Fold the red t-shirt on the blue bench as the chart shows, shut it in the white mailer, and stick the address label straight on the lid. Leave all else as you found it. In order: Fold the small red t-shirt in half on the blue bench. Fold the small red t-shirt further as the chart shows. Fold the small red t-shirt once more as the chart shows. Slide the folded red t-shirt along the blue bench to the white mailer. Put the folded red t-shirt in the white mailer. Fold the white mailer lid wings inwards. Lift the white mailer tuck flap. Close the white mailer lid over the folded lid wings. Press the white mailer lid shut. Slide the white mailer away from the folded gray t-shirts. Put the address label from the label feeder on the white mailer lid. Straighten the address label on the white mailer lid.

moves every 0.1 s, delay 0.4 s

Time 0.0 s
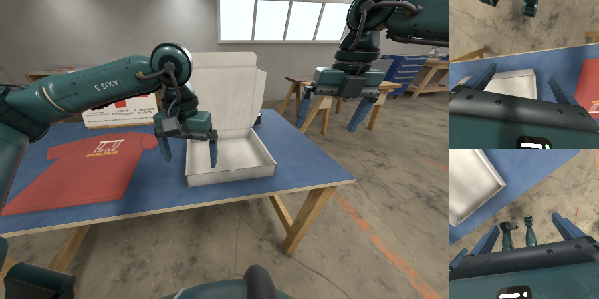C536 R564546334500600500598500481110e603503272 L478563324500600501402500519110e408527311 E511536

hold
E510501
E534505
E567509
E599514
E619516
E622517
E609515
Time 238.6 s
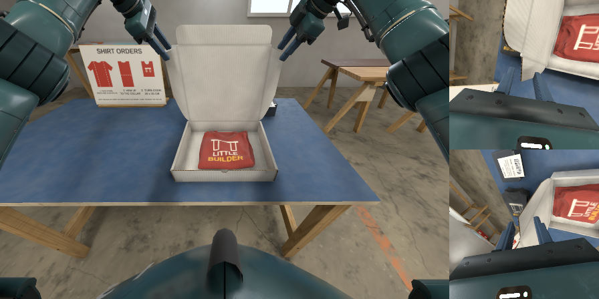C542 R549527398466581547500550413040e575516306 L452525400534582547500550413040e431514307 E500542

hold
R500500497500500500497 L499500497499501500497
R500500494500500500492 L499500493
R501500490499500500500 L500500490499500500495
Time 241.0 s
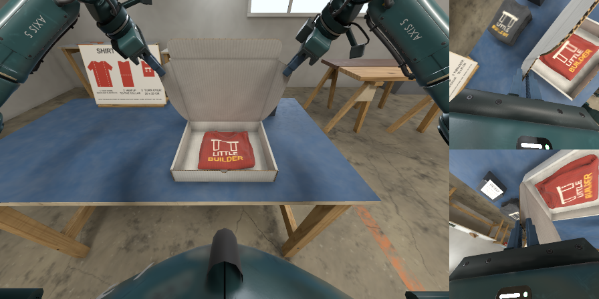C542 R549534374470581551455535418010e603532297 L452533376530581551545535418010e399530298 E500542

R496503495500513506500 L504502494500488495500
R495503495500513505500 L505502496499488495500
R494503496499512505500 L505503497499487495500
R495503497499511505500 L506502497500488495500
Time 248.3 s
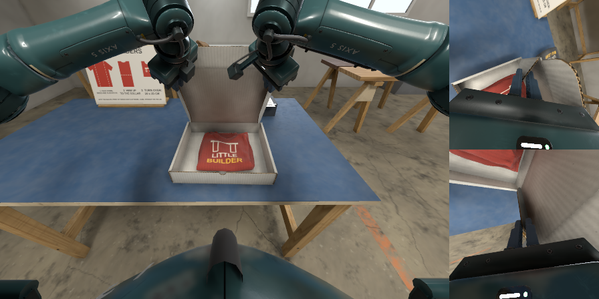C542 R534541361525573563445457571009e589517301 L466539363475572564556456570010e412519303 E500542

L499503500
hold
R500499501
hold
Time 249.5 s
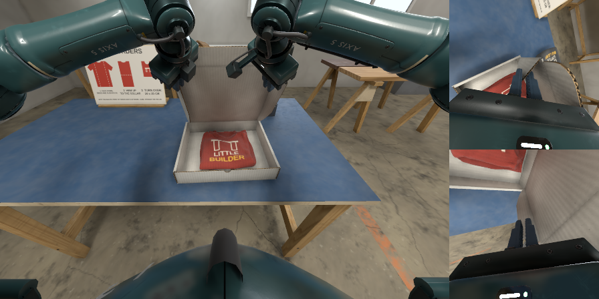C542 R534539360524573564442457570007e589516301 L466539363475573564555456571011e412519303 E500542

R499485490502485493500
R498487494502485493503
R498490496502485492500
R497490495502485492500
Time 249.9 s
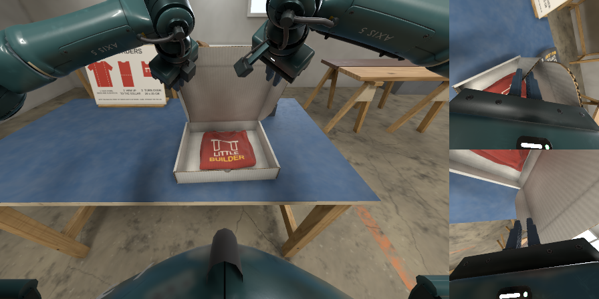C542 R534533354519569570428462557012e593514298 L466539363476573564555456571011e412519303 E500542

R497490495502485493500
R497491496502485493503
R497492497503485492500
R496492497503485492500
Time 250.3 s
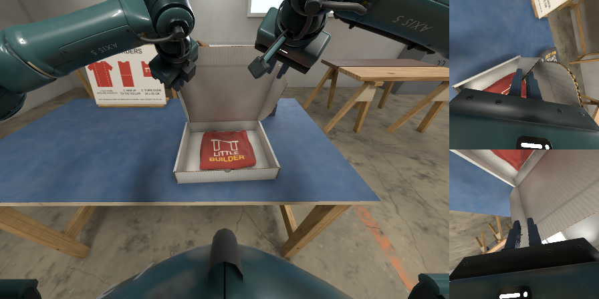C542 R533527351510565575413469538015e598512295 L466539363476573564555456571011e412519303 E500542

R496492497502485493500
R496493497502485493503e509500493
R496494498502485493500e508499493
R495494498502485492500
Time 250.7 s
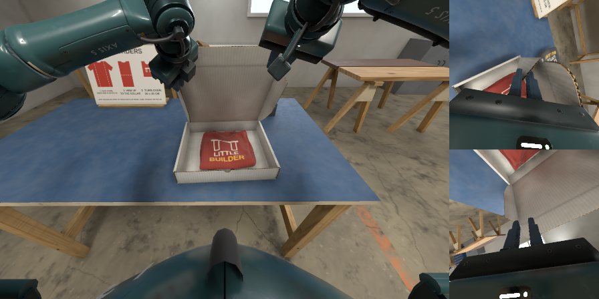C542 R532523350500562579404479516018e601512292 L466539363476573564555456571011e412519303 E500542

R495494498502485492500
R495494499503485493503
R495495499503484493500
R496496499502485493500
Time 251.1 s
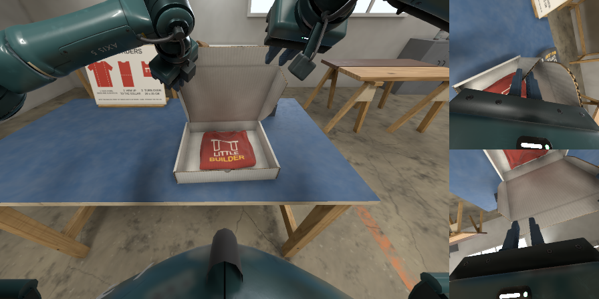C542 R530520348488560579401489494021e605512289 L466539363476573564555456571011e412519303 E500542

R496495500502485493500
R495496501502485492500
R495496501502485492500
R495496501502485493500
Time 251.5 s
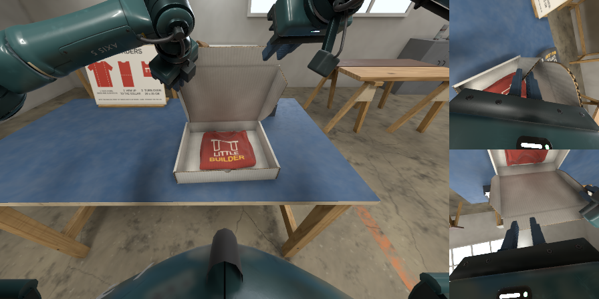C542 R528518348477559577404501471024e607513288 L466539363476573564555456571011e412519303 E500542

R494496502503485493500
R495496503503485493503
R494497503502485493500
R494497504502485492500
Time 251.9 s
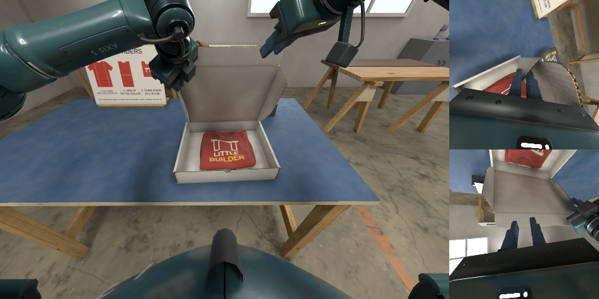C542 R526516348467560573414513450024e608514287 L466539363476573564555456571011e412519303 E500542

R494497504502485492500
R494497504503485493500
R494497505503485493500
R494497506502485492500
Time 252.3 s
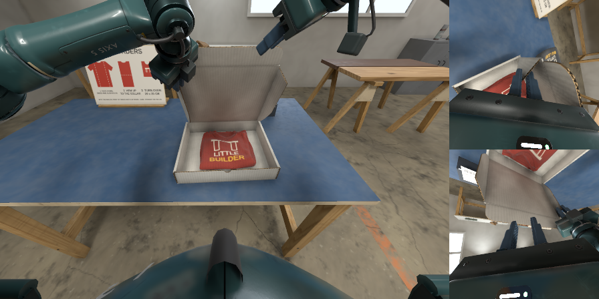C542 R523514349458562566429523433027e608516288 L466539363476573564555456571011e412519303 E500542

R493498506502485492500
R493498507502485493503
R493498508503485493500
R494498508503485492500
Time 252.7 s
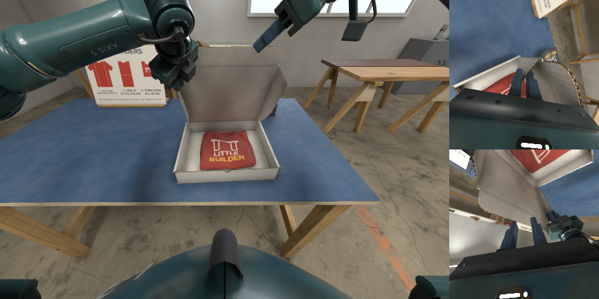C542 R521513351451565558449533420027e606516290 L466539363476573564555456571011e412519303 E500542

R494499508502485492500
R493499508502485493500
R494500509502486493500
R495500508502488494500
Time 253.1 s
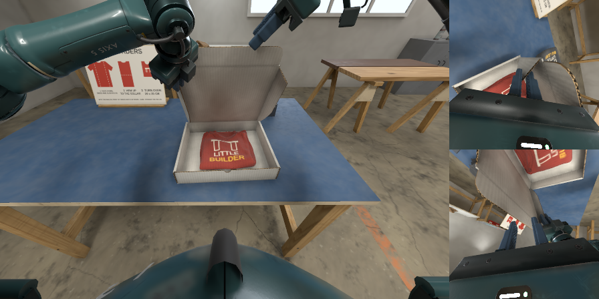C542 R518512354446569549473540413030e601516294 L466539363476573564555456571011e412519303 E500542

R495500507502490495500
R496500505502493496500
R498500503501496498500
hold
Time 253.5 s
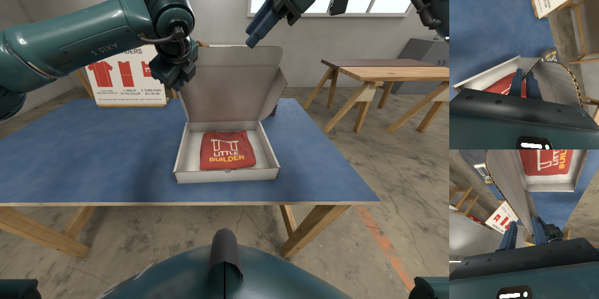C542 R515512357445574539496544410030e594515298 L466539363476573564555456571011e412519303 E500542

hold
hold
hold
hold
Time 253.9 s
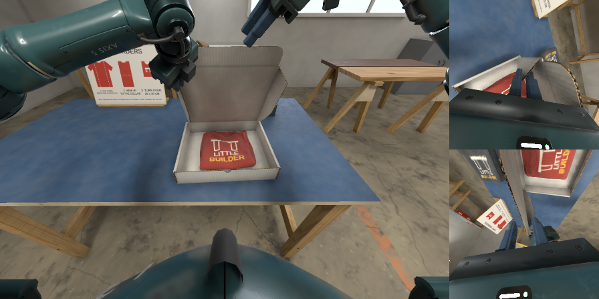C542 R514512359444576535507546411030e590514300 L466539363476573564555456571011e412519303 E500542

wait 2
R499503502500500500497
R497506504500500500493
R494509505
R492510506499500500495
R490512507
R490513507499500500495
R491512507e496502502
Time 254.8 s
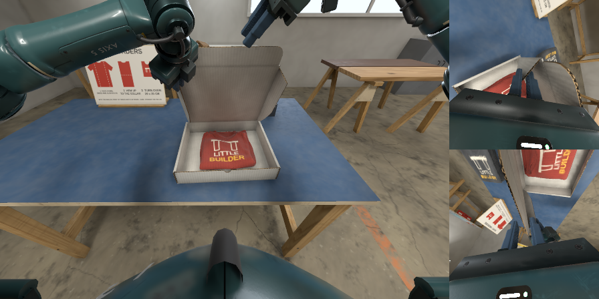C542 R513513359444575535507546411023e590515300 L466539363476573564555456571011e412519303 E500542

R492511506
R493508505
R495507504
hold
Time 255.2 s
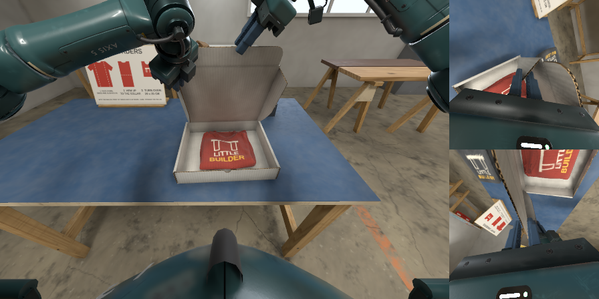C542 R510518362444576534507545411013e588516302 L466539363476573564555456571011e412519303 E500542

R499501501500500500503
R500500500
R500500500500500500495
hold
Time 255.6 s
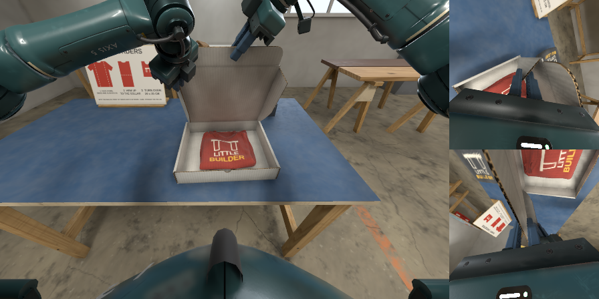C542 R507521364444576534507545411013e586517303 L466539363476573564555456571011e412519303 E500542

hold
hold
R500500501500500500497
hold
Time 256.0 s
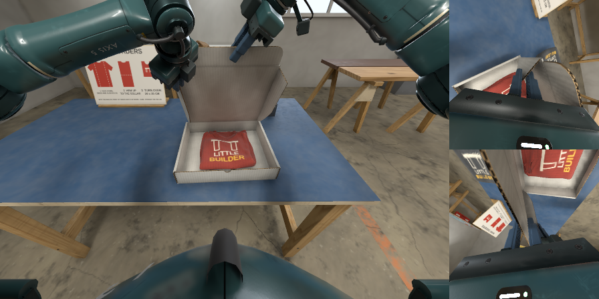C542 R506522364444576534507545411012e586517303 L466539363476573564555456571011e412519303 E500542

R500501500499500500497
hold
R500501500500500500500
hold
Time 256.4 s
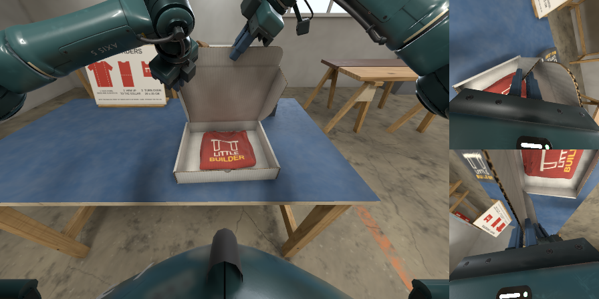C542 R506522364444576534507545411006e586517303 L466539363476573564555456571011e412519303 E500542

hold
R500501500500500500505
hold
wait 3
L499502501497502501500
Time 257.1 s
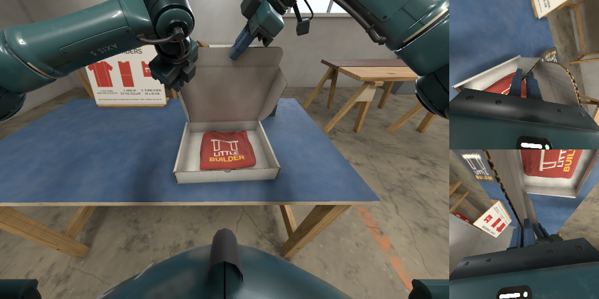C542 R507522364444576533506544410003e586517303 L466539363476573564555456571011e412519303 E500542

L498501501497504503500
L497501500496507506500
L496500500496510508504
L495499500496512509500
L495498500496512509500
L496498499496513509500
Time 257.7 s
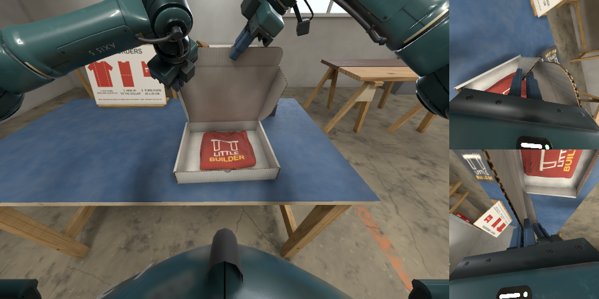C542 R507522364444576534506544410003e586517303 L466539363477573564559458569010e412519303 E500542

L496498499496514510500
L496497499498514509500
L496497500499515508503
R500501500 L495497500500515508500
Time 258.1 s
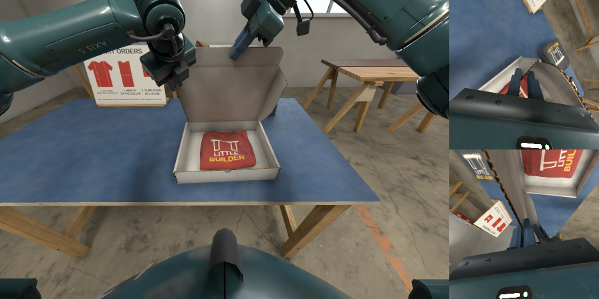C542 R507522364444576534506544411003e586517303 L464538363479574564574469560015e409518301 E500542

L496498499500515508500
L496498499500515508500
L496498499500515508505
L495498499500515508500
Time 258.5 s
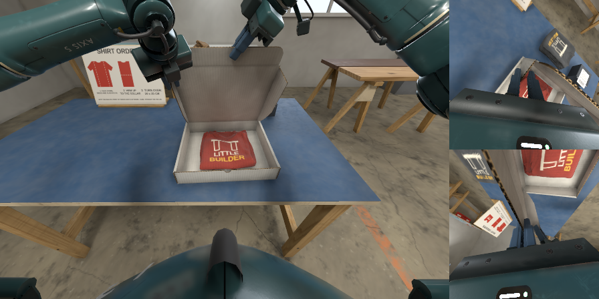C542 R507522364444576534506544411003e586517303 L462538362483573566589483543018e406518299 E500542

L494498499500515507503
L495497498500515507500
L494497497501515508507
L493494495502515507500
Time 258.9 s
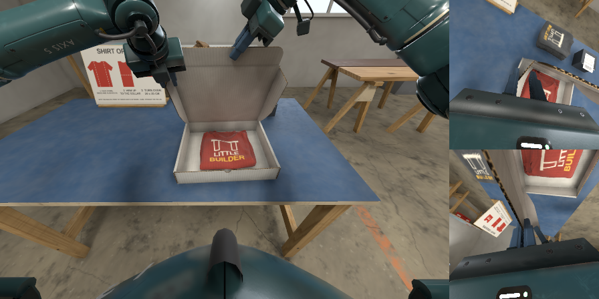C542 R507522364444576534506544410003e586517303 L460537362489572569597494522023e401518296 E500542

L492490493504515506508e483500484
L491487491505515506500
L491486490505515506507
L492486491504515506500
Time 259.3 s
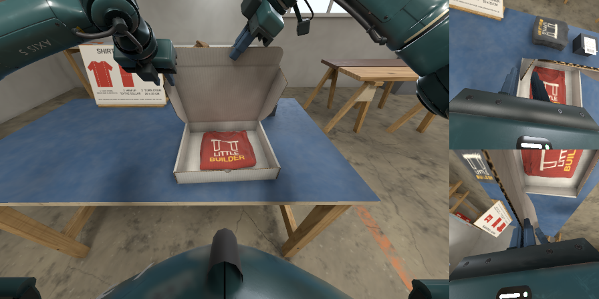C542 R507522364444576534506544410003e586517303 L458535361496570571600506499033e395520293 E500542

L494486493504514505506
L496488497501508499500
L497489499497502493505
L498490502495497488500
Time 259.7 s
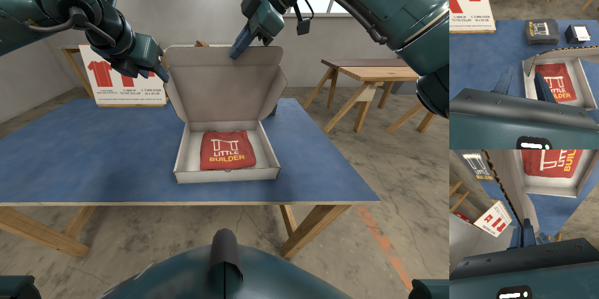C542 R507521364444576534506544410003e586517303 L454530357507566575596516478048e388520286 E500542

L498491503494495486505
L498492505493494485500
L499491506493494485505
L500491508493494486500
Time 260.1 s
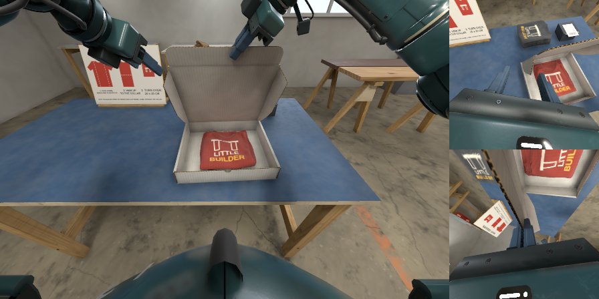C542 R507521364444576534506544410003e586517303 L452525355517564575593516466059e384521281 E500542

L499491510494494486506
L499492511494494485500
L500492513493494485505
L500492515493494485500e505497505
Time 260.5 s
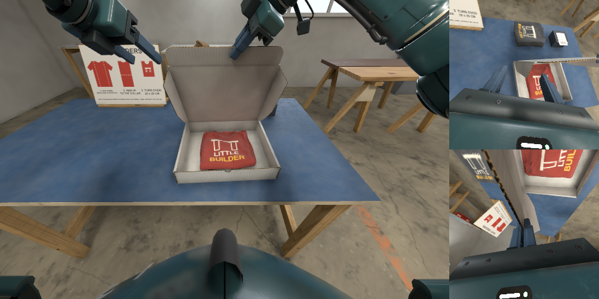C542 R507521364444576534506544410003e586517303 L451521357525567570596492473070e385521282 E500542

L500492517494494486505
L500492519494494486500
L501493521494495486504
L501493520494495486500
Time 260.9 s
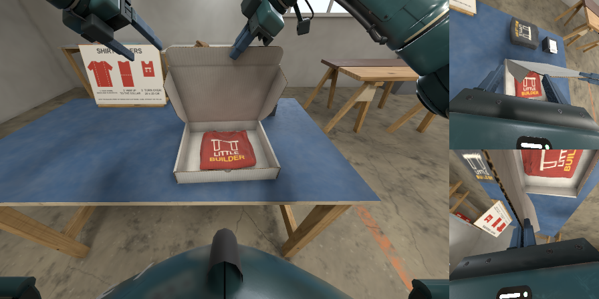C542 R507521364444576534506544410003e586517303 L451517362534567566594469484081e386521284 E500542

L501494520495495488500
L501496517496496491500
L500497513497497493500
L500498507
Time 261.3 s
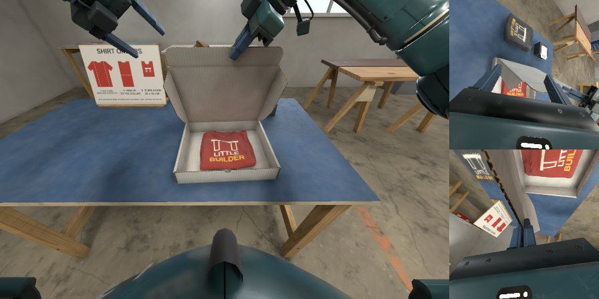C542 R507522364444576534506544410003e586517303 L451514370543565563586448495090e390521288 E500542

L500500503500499498503
hold
L500500500500500500500
hold
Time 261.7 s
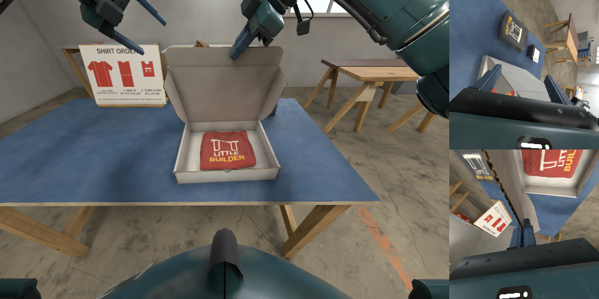C542 R507522364444576534506544410003e586517303 L452512377549563561577436504090e394521291 E500542

hold
hold
R500500500503499499500
R499500501506499499500
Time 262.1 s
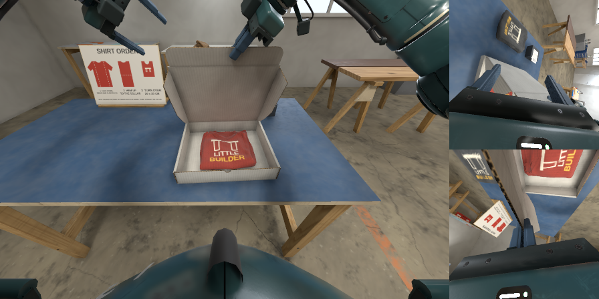C542 R507522364444576534506544410003e586517303 L452512377549562561576435505093e394521292 E500542

R499499502509499500500
R499499502511499500500
R499499503514499500500
R500498504515500500500
R500498505516500501500
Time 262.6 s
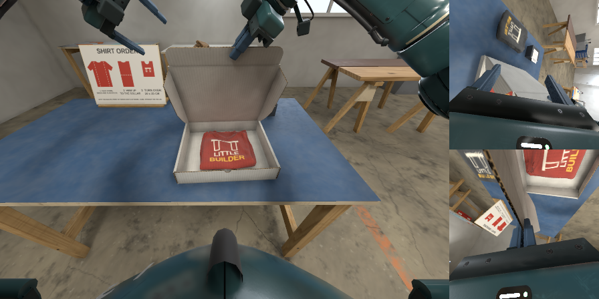C542 R506521365444574537506548412003e587518302 L452512377549562561576435504093e394521292 E500542

R500498505516500501500
R500499505516500501505
R499499506517500502500
R500499506517500502505
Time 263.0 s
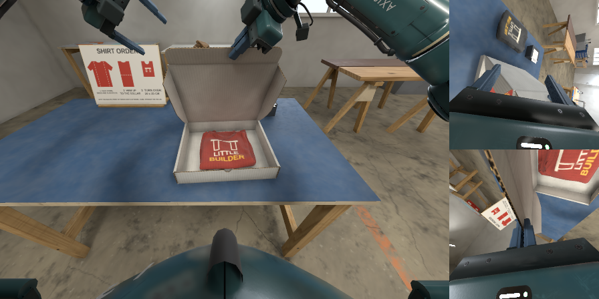C542 R506521366443567549507563422003e592520301 L452512377549562561576435504093e394521292 E500542

R500499505516500501500
R500500506516500501500
R499500506517500501500
R500500506517500501505
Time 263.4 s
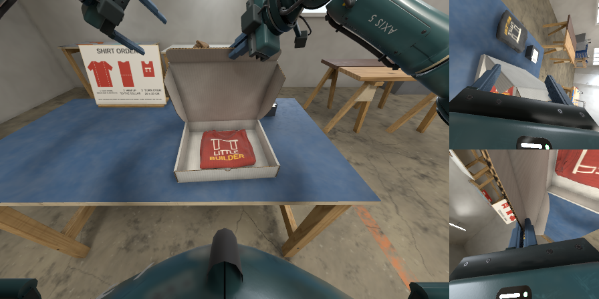C542 R506521368443553562505578438005e596523299 L452512377549562561576435504093e394521292 E500542

R500500506517501502500
R499500507516500502505
R499500507515500501500
R500500504510500501505
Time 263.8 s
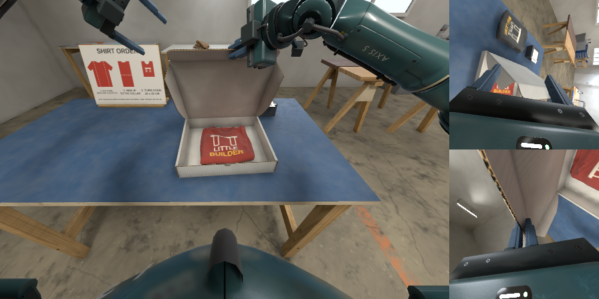C542 R506521370442537572504590457008e600527298 L452512377549562561576435504093e394521292 E500542

hold
R500499500502500500505
R500499500
hold
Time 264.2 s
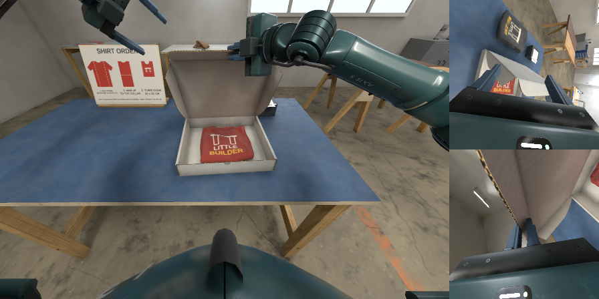C542 R506521373441520579503597477011e602533298 L452512377549562561576435505093e394521292 E500542

hold
R500500503508500501500
R500500507514500501500e502518500
R500501508516500502505e499522501 Le500501500
R499500507516500502500
